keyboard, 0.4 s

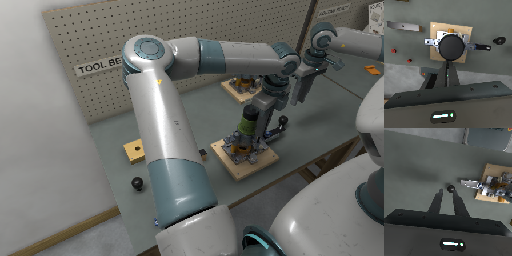R 412 614 755, 0 100 -1, -88 0 -48, 31. L 226 584 560, 0 100 0, 72 0 69, 6. Base. Camera 761, 0 71 70, 100 0 0

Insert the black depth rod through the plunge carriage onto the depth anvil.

L> f19 x6
